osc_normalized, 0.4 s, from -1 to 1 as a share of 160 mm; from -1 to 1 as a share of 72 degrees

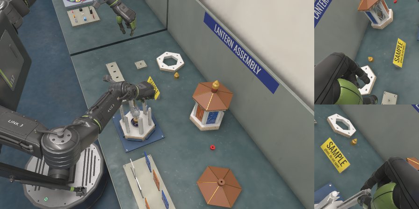R 555 -9 914, 10 9 -99, 73 67 13, 0, tips 15 36 123, 16 54 125, 7 45 63, -10 43 56, -22 42 51. L 499 340 1012, 0 0 -100, -87 50 0, 12, tips 15 -27 125, 15 -66 125, 6 -43 74, -10 -40 66, -22 -39 59. Base. Camera 547 -664 1731, 6 60 -80, 100 -10 0

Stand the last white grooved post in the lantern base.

[-0.004, -0.003, -0.068, 0.000, -0.002, -0.001, 1.00, 0.000, 0.000, 0.000, 0.000, 0.000, 0.000, 0.000, 0.000, 0.000, 0.000, 0.000, 0.000, 0.000, 0.000, 0.000, -0.002, -0.001, 0.001, 0.000, 0.000, 0.000, 0.75, 0.000, 0.000, 0.000, 0.000, 0.000, 0.000, 0.000, 0.000, 0.000, 0.000, 0.000, 0.000, 0.000, 0.000, 0.000, 0.000, 0.000, 0.000]
